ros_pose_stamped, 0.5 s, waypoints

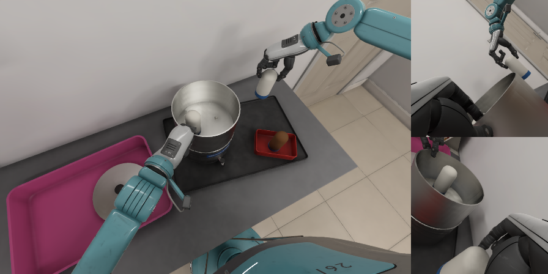R 572 -232 267, 0 0 -100, 52 85 0, 27, tips 15 18 124, 15 75 125, 6 45 63. L 456 63 240, 46 -40 -79, -60 52 -61, 0, tips 16 -39 124, 17 -55 125, 7 -45 63. Base. Camera 227 112 707, 41 -16 -90, -32 -95 2
right_pose: {position: {x: 0.5719, y: -0.2321, z: 0.2666}, orientation: {x: 0.270, y: 0.963, z: 0.000, w: 0.002}}
right_gripper: {position: 0.0267}
right_thumb: {thumb_x: 0.0152, thumb_y: 0.0183, thumb_z: 0.1243}
right_index: {index_x: 0.0149, index_y: 0.0751, index_z: 0.1253}
right_middle: {middle_x: 0.0063, middle_y: 0.0448, middle_z: 0.0628}
left_pose: {position: {x: 0.4561, y: 0.0626, z: 0.2397}, orientation: {x: -0.390, y: 0.863, z: -0.292, w: 0.132}}
left_gripper: {position: 0.0000}
left_thumb: {thumb_x: 0.0159, thumb_y: -0.0395, thumb_z: 0.1235}
left_index: {index_x: 0.0165, index_y: -0.0546, index_z: 0.1247}
left_middle: {middle_x: 0.0066, middle_y: -0.0450, middle_z: 0.0626}
base: {forward: 0.0000, left: 0.0000, turn_left: 0.000}

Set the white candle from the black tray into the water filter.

right_pose: {position: {x: 0.5596, y: -0.1494, z: 0.3488}, orientation: {x: 0.132, y: 0.991, z: -0.002, w: -0.001}}
right_gripper: {position: 0.0118}
right_thumb: {thumb_x: 0.0161, thumb_y: 0.0306, thumb_z: 0.1223}
right_index: {index_x: 0.0161, index_y: 0.0630, index_z: 0.1233}
right_middle: {middle_x: 0.0063, middle_y: 0.0440, middle_z: 0.0633}
left_pose: {position: {x: 0.4566, y: 0.0628, z: 0.2388}, orientation: {x: -0.390, y: 0.862, z: -0.295, w: 0.133}}
left_thumb: {thumb_x: 0.0176, thumb_y: -0.0537, thumb_z: 0.1184}
left_index: {index_x: 0.0201, index_y: -0.0358, index_z: 0.1166}
